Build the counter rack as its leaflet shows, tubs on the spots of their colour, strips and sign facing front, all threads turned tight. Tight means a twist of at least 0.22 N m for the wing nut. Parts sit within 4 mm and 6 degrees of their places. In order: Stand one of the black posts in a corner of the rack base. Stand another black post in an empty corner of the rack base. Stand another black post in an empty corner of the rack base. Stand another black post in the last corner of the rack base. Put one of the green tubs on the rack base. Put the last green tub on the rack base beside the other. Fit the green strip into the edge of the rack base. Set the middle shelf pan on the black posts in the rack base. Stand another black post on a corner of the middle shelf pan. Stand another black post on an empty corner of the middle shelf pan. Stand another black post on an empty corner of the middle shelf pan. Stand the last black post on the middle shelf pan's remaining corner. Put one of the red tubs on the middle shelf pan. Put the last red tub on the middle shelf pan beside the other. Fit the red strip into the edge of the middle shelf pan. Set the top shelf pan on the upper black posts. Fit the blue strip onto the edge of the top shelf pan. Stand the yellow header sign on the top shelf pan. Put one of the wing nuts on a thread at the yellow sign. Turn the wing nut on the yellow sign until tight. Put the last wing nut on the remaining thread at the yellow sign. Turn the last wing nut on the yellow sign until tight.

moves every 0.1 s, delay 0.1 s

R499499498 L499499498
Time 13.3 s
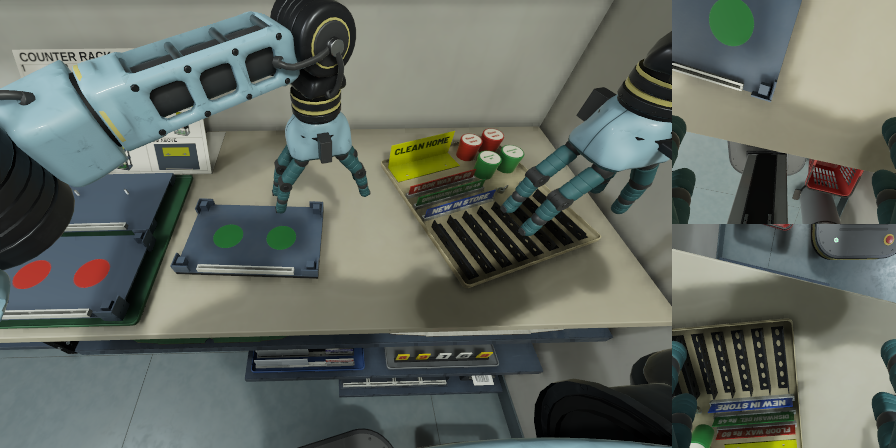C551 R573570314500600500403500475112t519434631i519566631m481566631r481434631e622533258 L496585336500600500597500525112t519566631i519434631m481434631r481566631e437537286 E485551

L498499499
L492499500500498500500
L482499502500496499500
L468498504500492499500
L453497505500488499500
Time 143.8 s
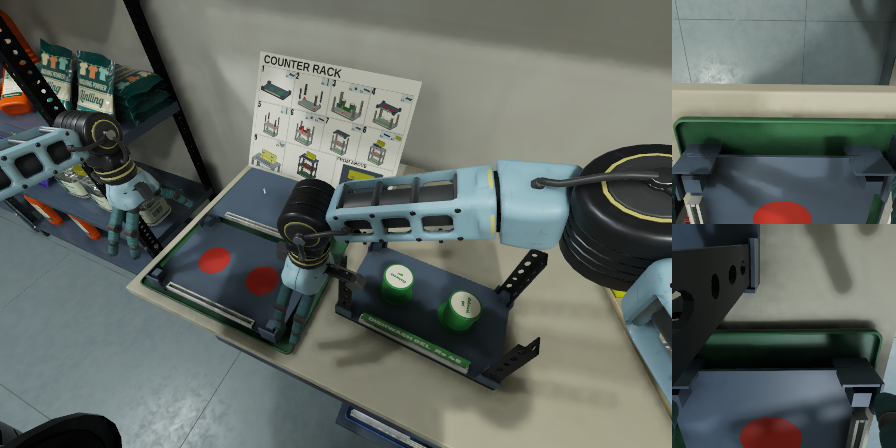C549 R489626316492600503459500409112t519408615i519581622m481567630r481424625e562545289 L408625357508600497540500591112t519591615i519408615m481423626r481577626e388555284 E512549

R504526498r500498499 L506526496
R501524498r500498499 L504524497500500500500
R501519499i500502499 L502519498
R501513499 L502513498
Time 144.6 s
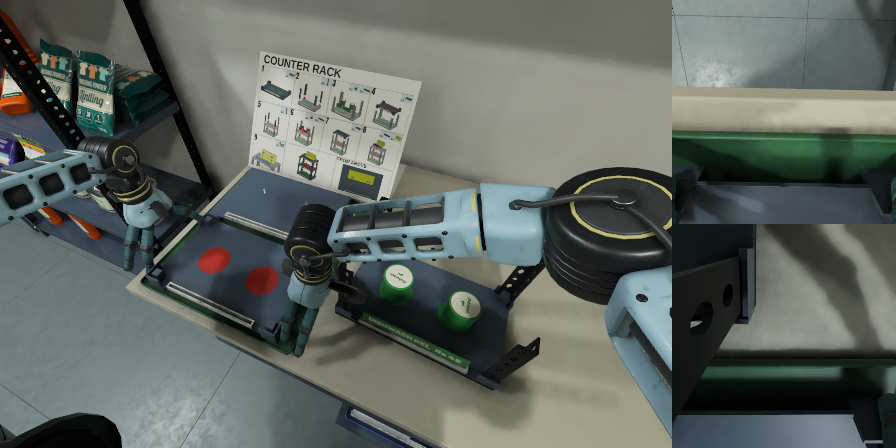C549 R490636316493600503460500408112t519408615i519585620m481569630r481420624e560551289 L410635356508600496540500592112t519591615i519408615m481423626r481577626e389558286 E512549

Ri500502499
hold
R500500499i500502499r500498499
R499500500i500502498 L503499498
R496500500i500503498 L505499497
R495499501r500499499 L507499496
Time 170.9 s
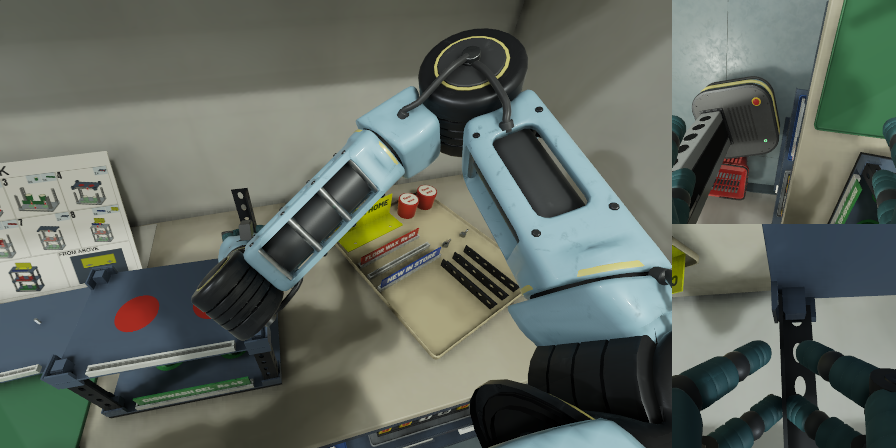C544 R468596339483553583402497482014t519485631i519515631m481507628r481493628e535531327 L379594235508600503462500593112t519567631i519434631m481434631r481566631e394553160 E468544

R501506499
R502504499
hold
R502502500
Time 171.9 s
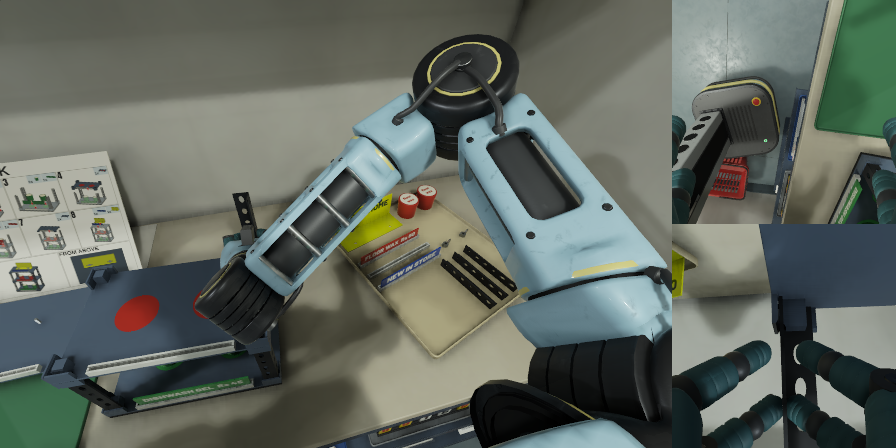C544 R468599339483553583402497482014t519485631i519515631m481508629r481492629e534532327 L379594235508600503462500593112t519567631i519434631m481434631r481566631e394553160 E468544

Ri500504500r500496500
Rr500497500
Rm500505501r500494501
Rm500506502r500494502
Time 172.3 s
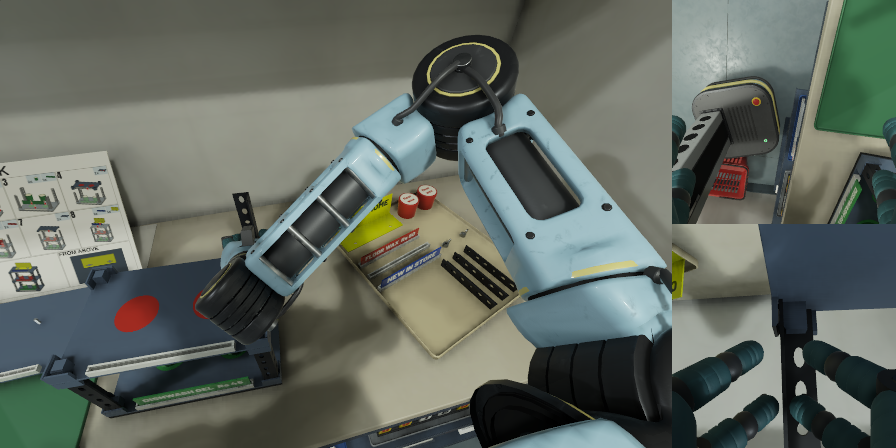C544 R468599339483553583402497482023t519480631i519519631m481512629r481489629e534532327 L379594235508600503462500593112t519567631i519434631m481434631r481566631e394553160 E468544

Rm500506502r500494502
Rm500505502
R502497496r500497501
R503493490
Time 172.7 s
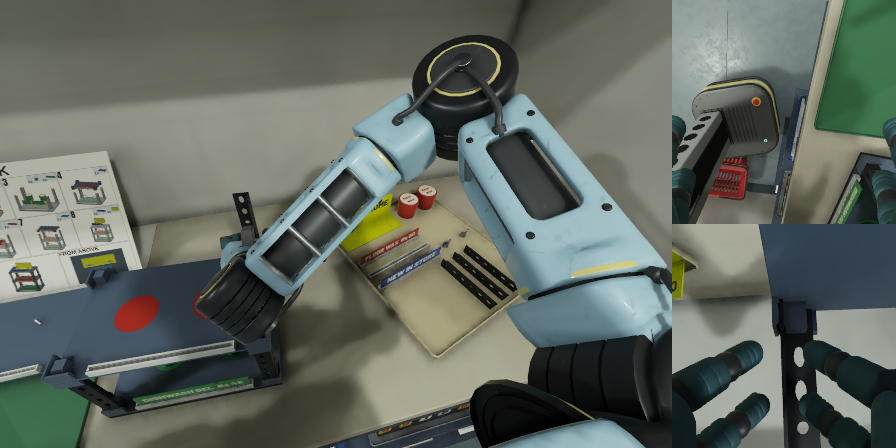C544 R468599339483553583402497482023t519480631i519519631m481518631r481483631e534532327 L379594235508600503462500593112t519567631i519434631m481434631r481566631e394553160 E468544

R505482481
R507469471t500501500
R514462471497505500500
R523464479492512499500e511477493
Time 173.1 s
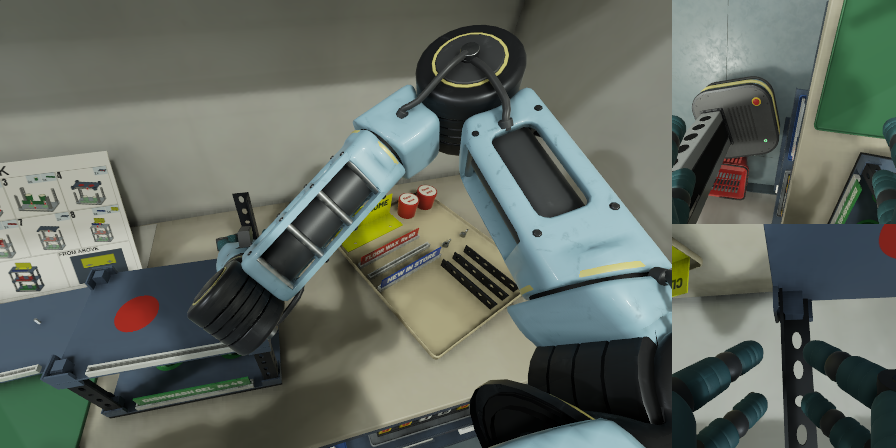C544 R469593333483553583402497482023t519480631i519519631m481519631r481481631e534530326 L379594234508600503462500593112t519567631i519434631m481434631r481566631e394553160 E468544

R534477492485521499500e519481495
R542493504480528499500
R547506512477533501500
R550514516475535502500
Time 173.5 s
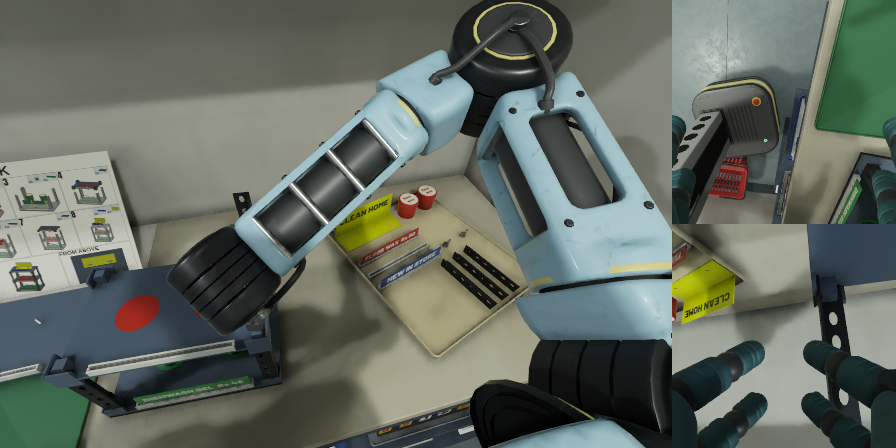C544 R479587331500565576400496503022t519481631i519519631m481519631r481481631e539524325 L379594235508600503462500593112t519567631i519434631m481434631r481566631e394553160 E468544

R551517517475535504500
R552518517475535507500
R552518517476535509500
R552519517477535511500
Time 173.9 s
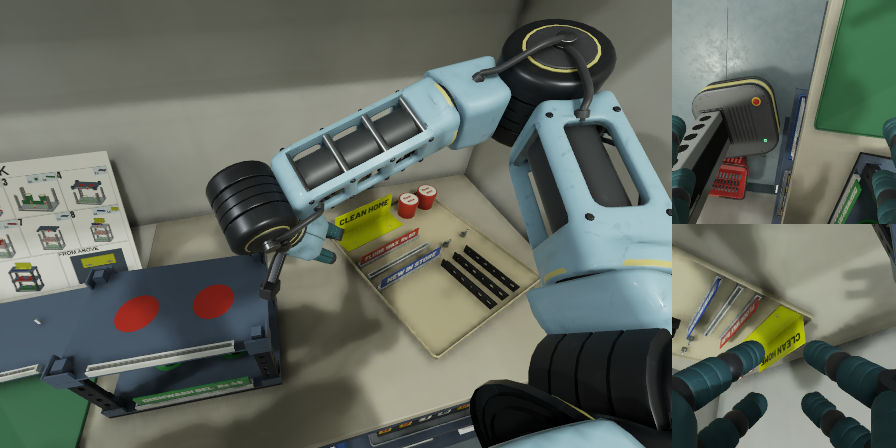C544 R494592335520583553408497539022t519481631i519519631m481519631r481481631e553529328 L379594235508600503462500593112t519567631i519434631m481434631r481566631e394553160 E468544

R553519517479535513500
R553519518480535515500
R553520517482535517500
R554520517484535519500
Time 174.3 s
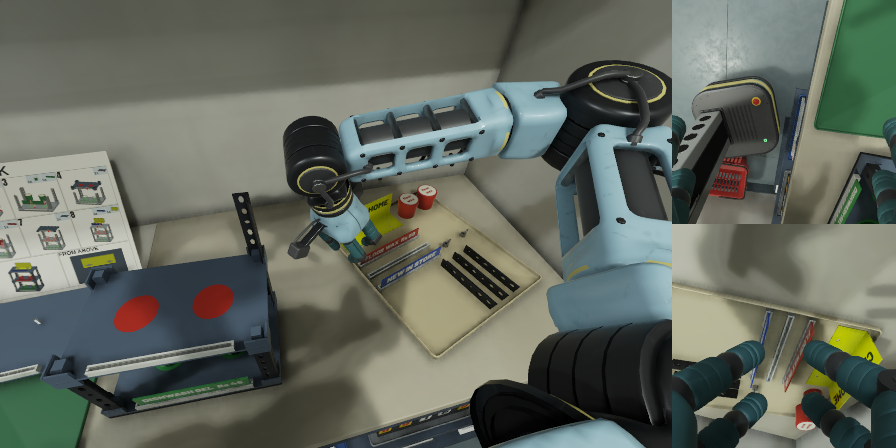C544 R510598340522595524429498570022t519481631i519519631m481519631r481481631e572537327 L379594234508600503462500593112t519567631i519434631m481434631r481566631e394553160 E468544

R554520517486535520500
R554520517487534521500
R554519516489534522500
R555520516492534523500
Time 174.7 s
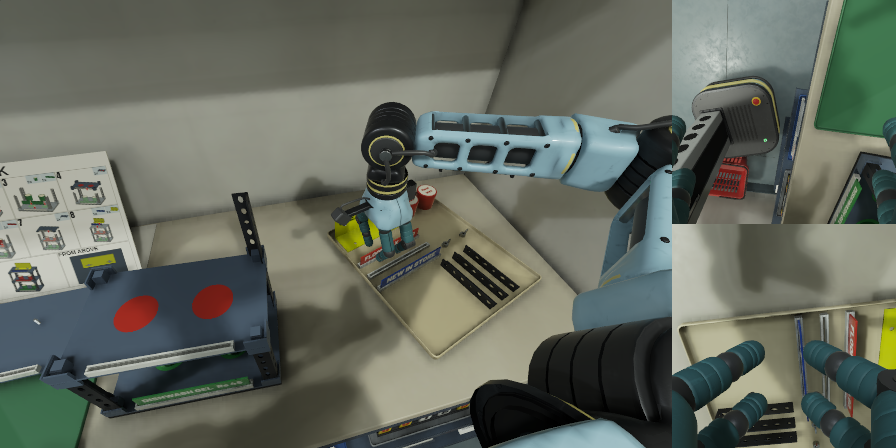C544 R525605345505600503459499591022t519481631i519519631m481519631r481481631e591546317 L379594235508600503462500593112t519567631i519434631m481434631r481566631e394553160 E468544

R555520515494535524500
R555520515496535524500
R555520514499535524500
R554520514501534524500e528527437
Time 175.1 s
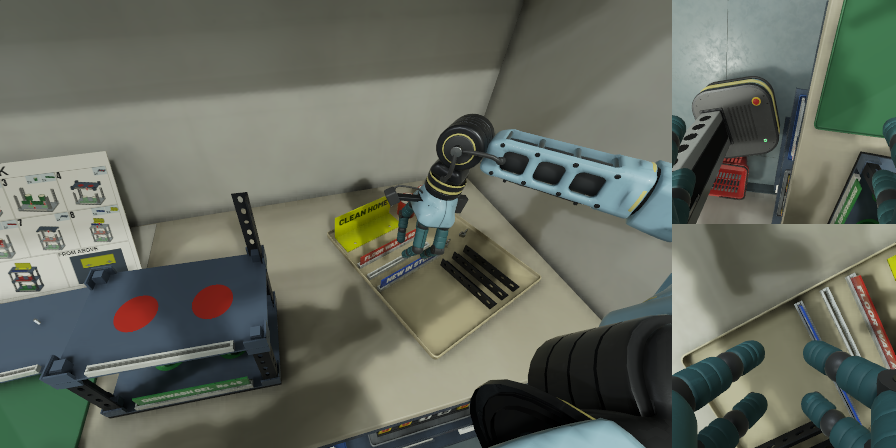C544 R541611350480598499495500600022t519481631i519519631m481519631r481481631e607555301 L379594235508600503462500593112t519567631i519434631m481434631r481566631e394553160 E468544

R554521514504534524500e522529435
R554521513506534524500
R554521513508535524500
R553521512510535523500
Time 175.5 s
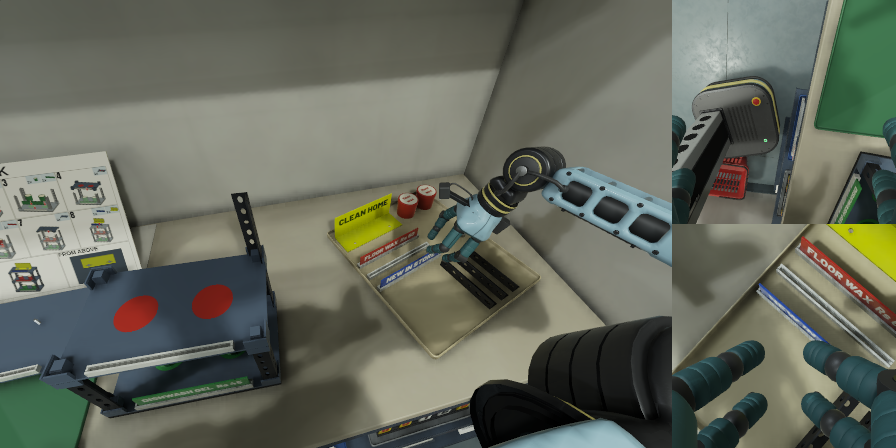C544 R556617355457589513530500595022t519481631i519519631m481519631r481481631e614563282 L379594235508600503462500593112t519567631i519434631m481434631r481566631e393553160 E468544

R553521512512535522500e498530443
R552522512514535521500e495526446
R550522511516533519500e494518454
R546520510516531516500e495509463
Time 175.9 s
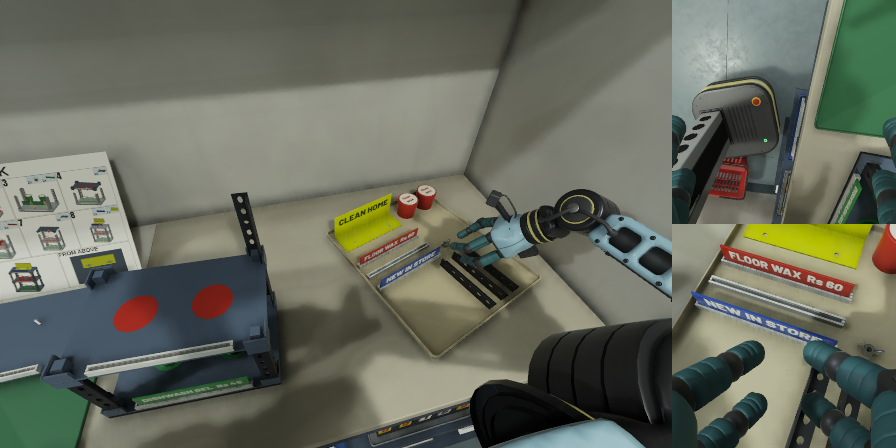C544 R572624360447574541562501578022t519481631i519519631m481519631r481481631e615572264 L379594235508600503462500593112t519567631i519434631m481434631r481566631e393553161 E468544

R540517508514527512500e496504472
R531512507512521508500e496505480
R521508505508514505500e497504488
Re498503493
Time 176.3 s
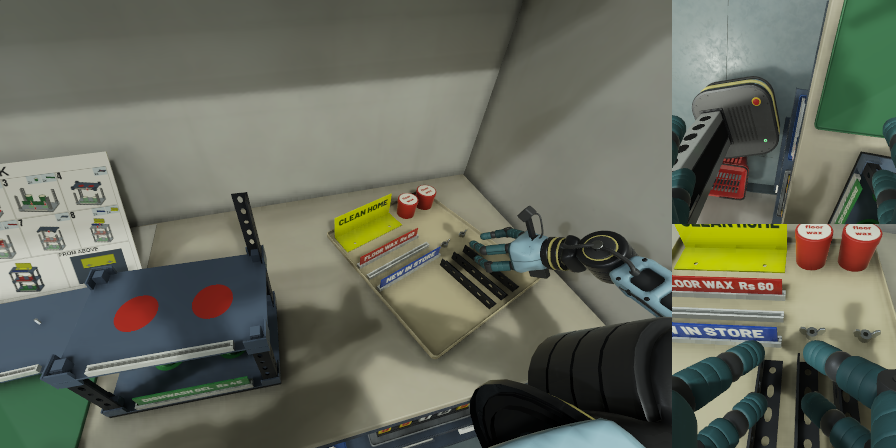C544 R583628363453560564581501559022t519481631i519519631m481519631r481481631e613574255 L379594235508600503462500593112t519567631i519434631m481434631r481566631e393553161 E468544

hold
hold
hold
hold
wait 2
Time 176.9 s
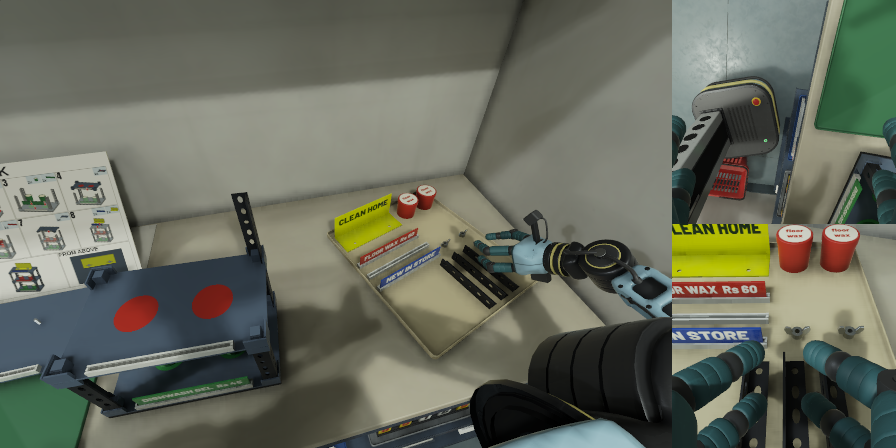C544 R585629363455558568584501555022t519481631i519519631m481519631r481481631e613575253 L379594235508600503462500593112t519567631i519434631m481434631r481566631e393553161 E468544

R499500499
hold
R499500499
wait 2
R499502500t500503499i500497499m500497499r500503499
R499506499t500508497i500488496m500488496r500512496
R499513499501501500500t500503499i500496499m500496499r500504499
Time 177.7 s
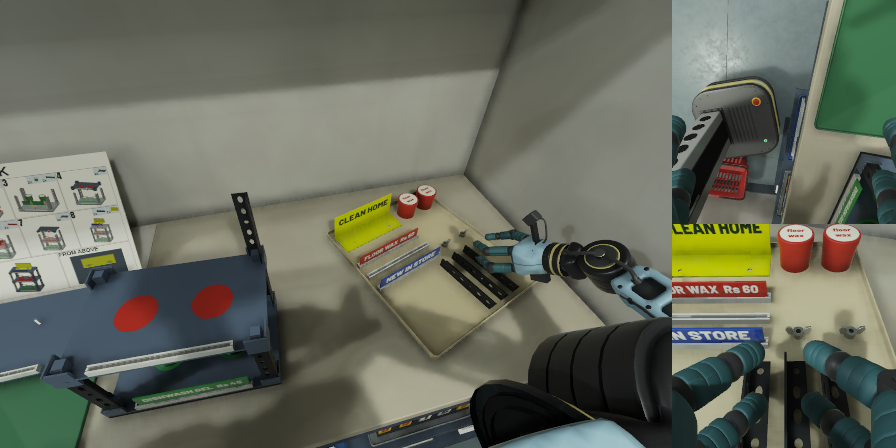C544 R585629363455558568584501555021t519482631i519519631m481519631r481481631e613575253 L379594235508600503462500593112t519567631i519434631m481434631r481566631e393553161 E468544

R500519499t500508498i500488496m500488496r500512496
R500527499t500499501i500500501m500500501r500500501
R500532499t500505498i500492497m500491497r500509497
R499533499t500496502i500506503m500506503r500494503
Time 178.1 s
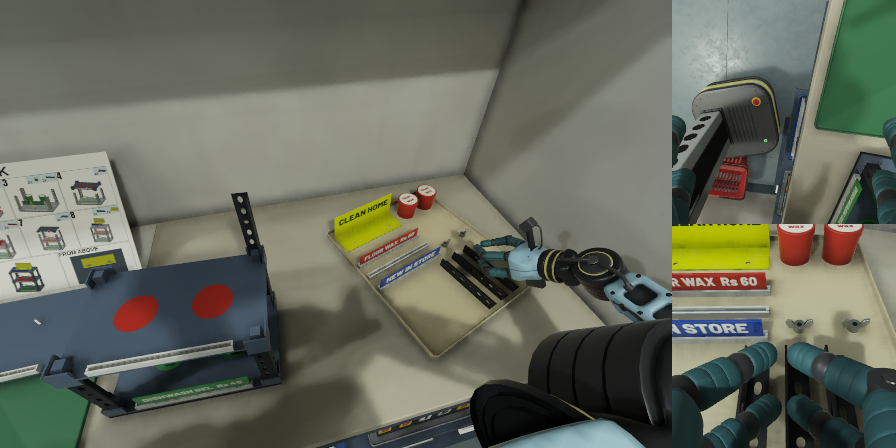C544 R585634363455557569584500554004t519489629i519509628m481509628r481491628e612578253 L379594235508600503462500593112t519567631i519434631m481434631r481566631e393553161 E468544

R500530499500501499500
R500523499
R500516499r500496501
R500510499
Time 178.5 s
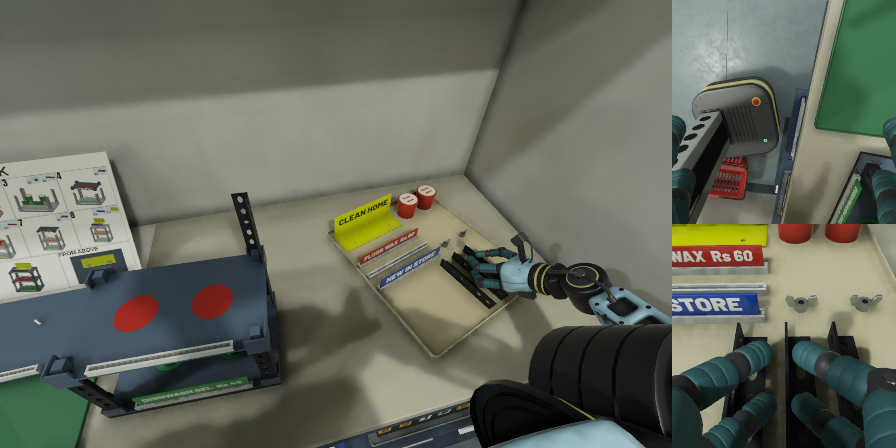C544 R585644363456557569584500554012t519485631i519514631m481513631r481487631e610583254 L379594235508600503462500593112t519567631i519434631m481434631r481566631e393553160 E468544

R500504500500500500500
hold
hold
hold
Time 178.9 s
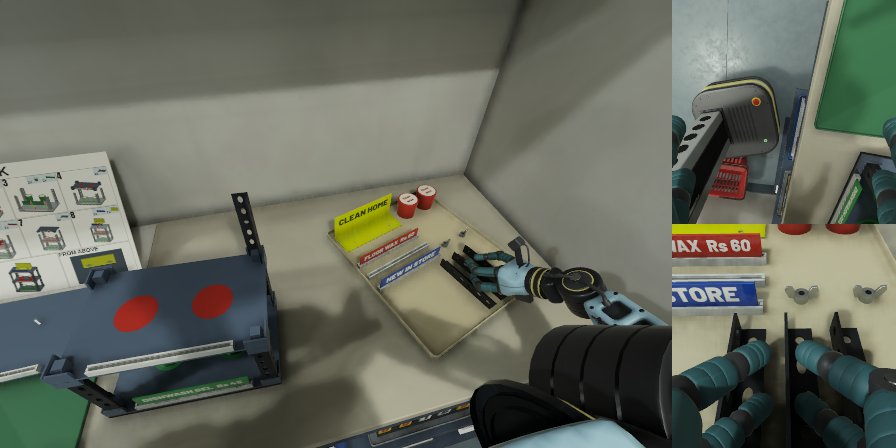C544 R585646363456557569584500554014t519485631i519515631m481514631r481485631e609584255 L379594235508600503462500593112t519567631i519434631m481434631r481566631e393553160 E468544

Rm500487495r500513495
hold
Rm500487494r500513494
Rm500488494r500512494
Rm500488494r500512494
hold
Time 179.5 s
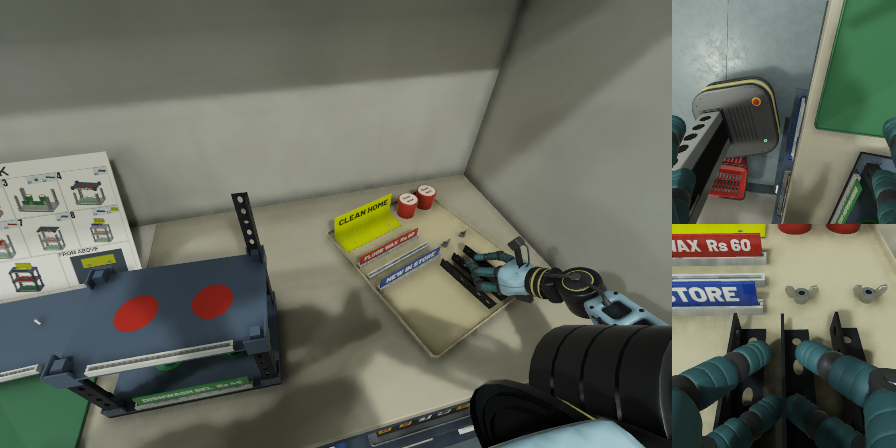C544 R585646363456557569584500554014t519485631i519515631m481507628r481493628e609584255 L379594235508600503462500593112t519567631i519434631m481434631r481566631e393553160 E468544

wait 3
R500492499
R499483499
R494467499498498499500
R485453499496496497500
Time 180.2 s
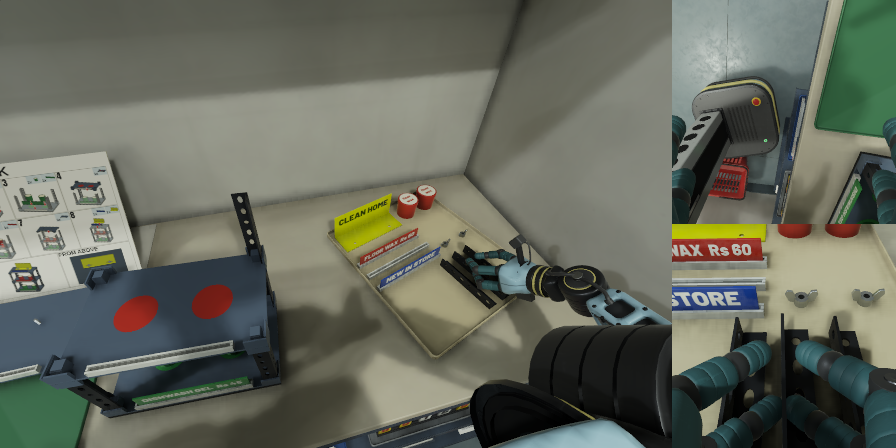C544 R584643363456557569584500554014t519485631i519515631m481507628r481493628e610583254 L379594235508600503462500593112t519567631i519434631m481434631r481566631e393553160 E468544

R467444499491492494500e522438519
R449442498487488491500e519433531
R434443497484485488500e513441539
R426446494483483486500
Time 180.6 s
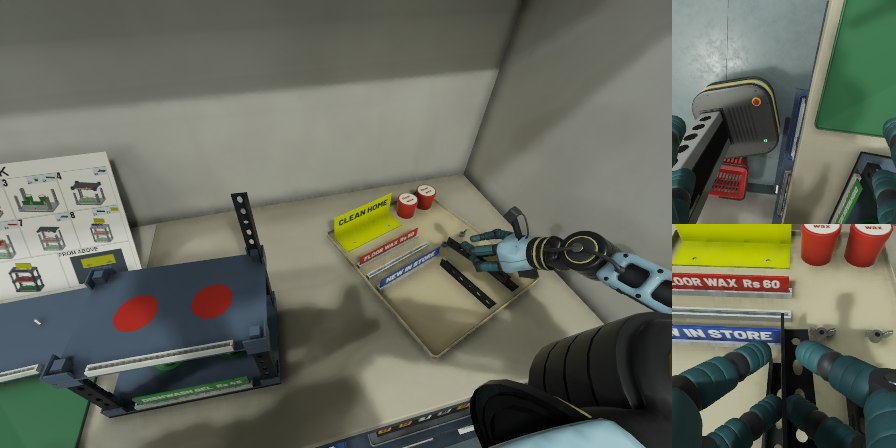C544 R575627363455566560580500560014t519485631i519515631m481507628r481493628e616567258 L379594235508600503462500593112t519567631i519434631m481434631r481566631e393553161 E468544

R423448491483483484500
R423449488483482482500
R423450484483482480500
R424452481483481479500
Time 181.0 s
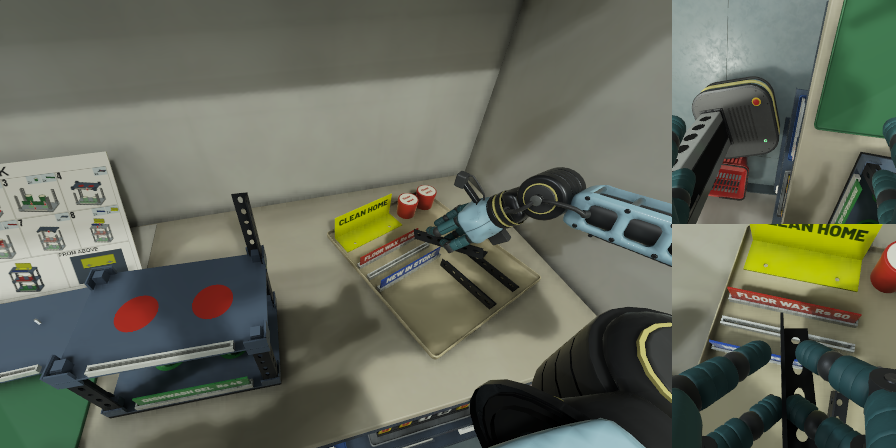C544 R553612360458582539568500574014t519485631i519515631m481507628r481493628e617555273 L379594235508600503462500593112t519567631i519434631m481434631r481566631e393553160 E468544

R423454477484481478500
R423456474485480477500
R423459469486479475500
R423461465488479474500e423488587 Le499500500
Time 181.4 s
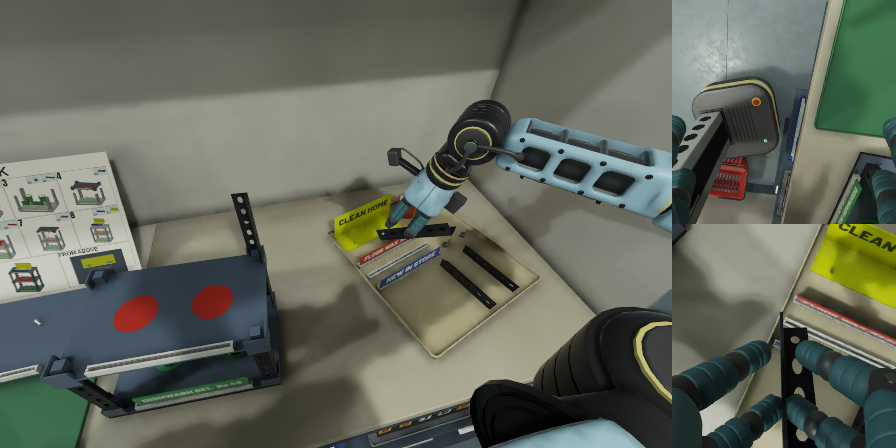C544 R530599353474595516551499586014t519485631i519515631m481507628r481493628e609552297 L379594235508600503462500593112t519567631i519434631m481434631r481566631e393553160 E468544

R423465460489479472500e410482579
R424468455491478471500
R425473451492478470500e389471552
R427478446494477470500e384460533
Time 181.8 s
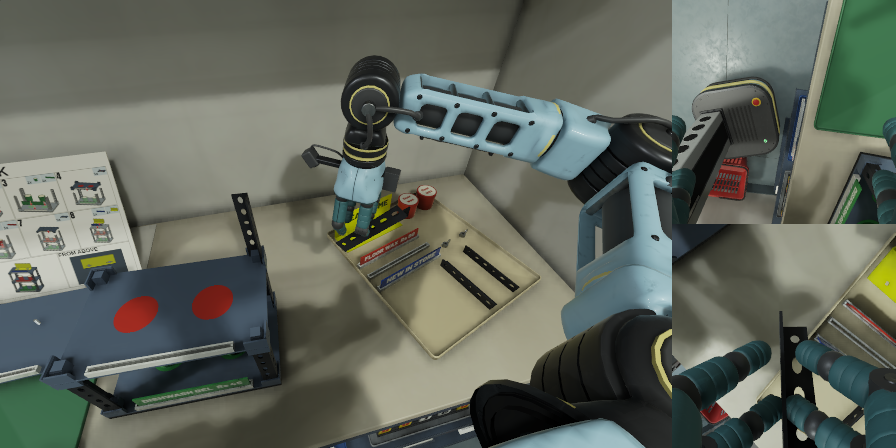C544 R507589341500600502531499595014t519485631i519515631m481507628r481493628e585548322 L379594235508600503462500593112t519567631i519434631m481434631r481566631e394553160 E468544

R429483441496478470500e381450513
R432488437498478470500e379444492
R436493434500478470500e379444471
R440498432501479471500e382451452
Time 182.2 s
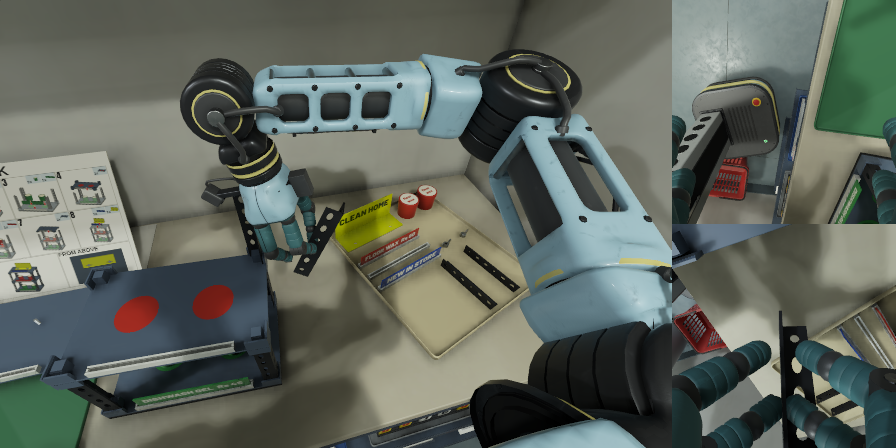C544 R486584323532595500507498600014t519485631i519515631m481507628r481493628e550535330 L379594234508600503462500593112t519567631i519434631m481434631r481566631e394554160 E468544

R447504436502481474500e393462439
R455509443503483478500e409475434
R470515459502488485500e435487445
R483519475502493492500e460497464
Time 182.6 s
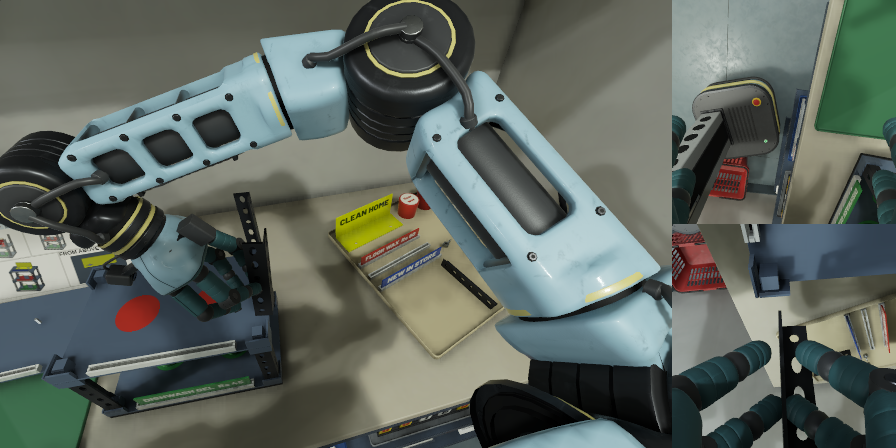C544 R470585305557582511486497599014t519485631i519515631m481507628r481493628e516522315 L379594235508600503462500593112t519567631i519434631m481434631r481566631e395554160 E468544

R494516489
R499510496
hold
hold
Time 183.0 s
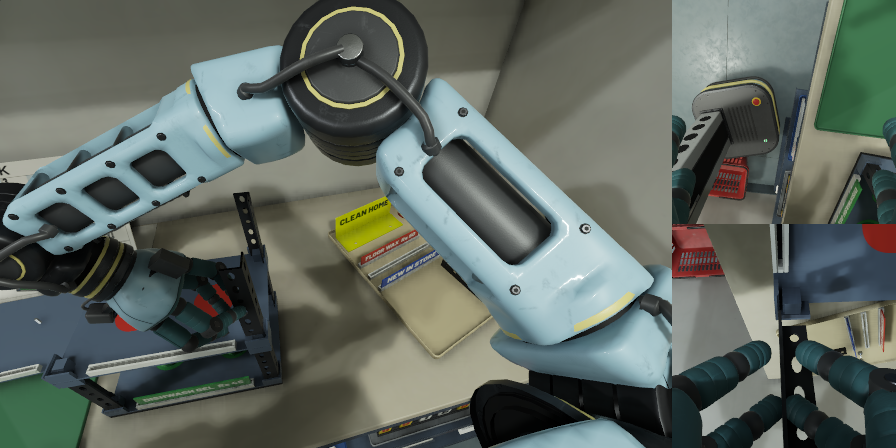C544 R467589301560579514482496598014t519485631i519515631m481507628r481493628e506521306 L379594235508600503462500593112t519567631i519434631m481434631r481566631e394554160 E468544

hold
hold
hold
hold
R503499500
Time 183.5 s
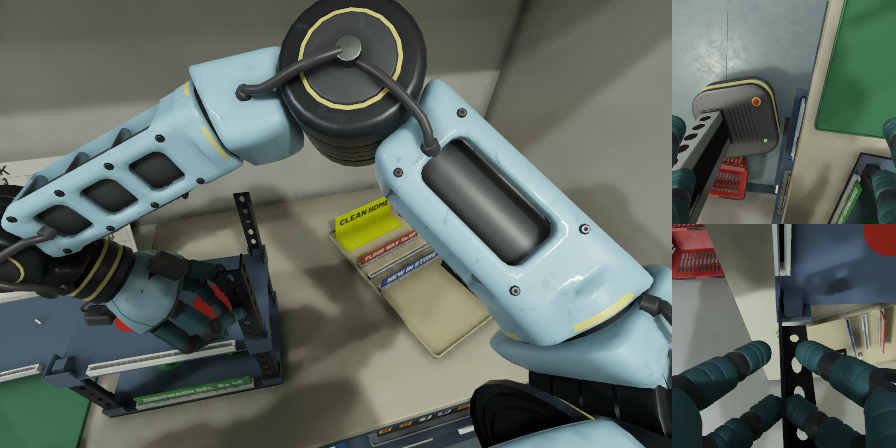C544 R467589301560579514482496598014t519485631i519515631m481507628r481493628e506521306 L379594235508600503462500593112t519567631i519434631m481434631r481566631e394554160 E468544

R503499500
R503499500
hold
hold
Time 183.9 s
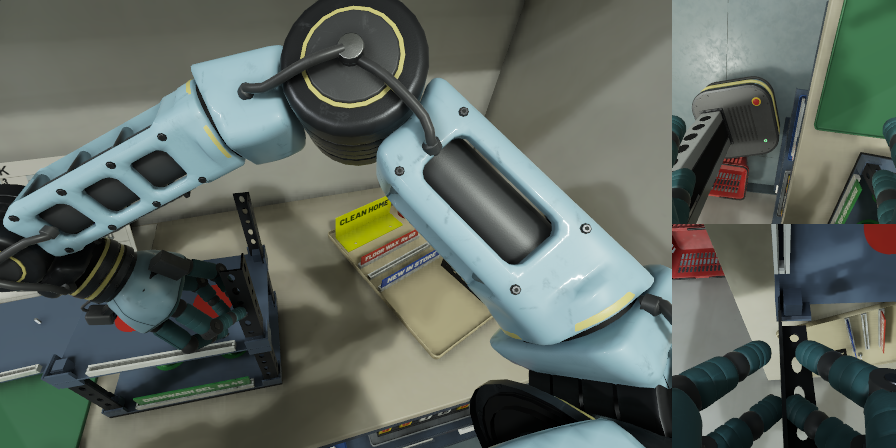C544 R467589301560579514482496598014t519485631i519515631m481507628r481493628e506521306 L379594235508600503462500593112t519567631i519434631m481434631r481566631e394554160 E468544

hold
R502501500500499500500
R502503500500498500500
R502506501500497499500
R501507501
R501507500
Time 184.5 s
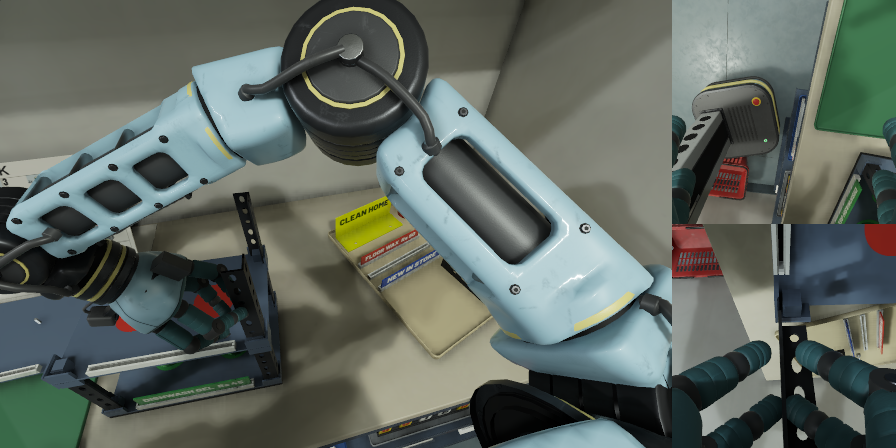C544 R467590301560579515480496598014t519485631i519515631m481507628r481493628e506521306 L379594235508600503462500593112t519567631i519434631m481434631r481566631e394554160 E468544

R501507500
R502507500
R502507500
R502507499
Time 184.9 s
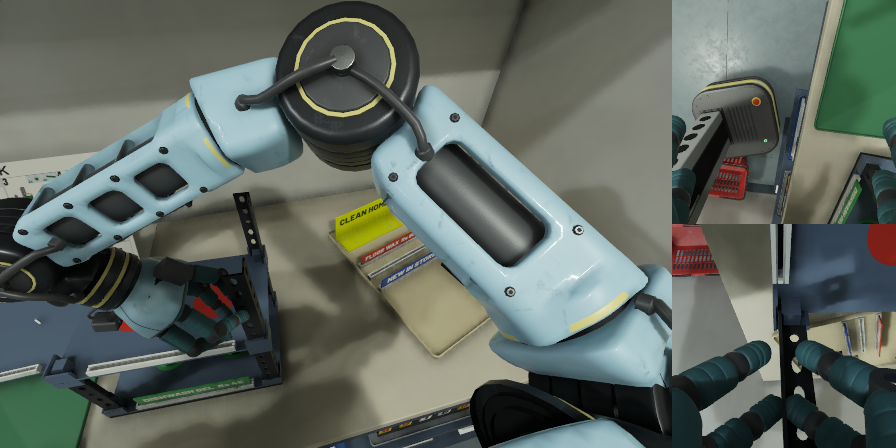C544 R467593302560578516479497598014t519485631i519515631m481507628r481493628e505523306 L379594235508600503462500593112t519567631i519434631m481434631r481566631e394554160 E468544

R502507499
R502507499
R502507500
R501507500
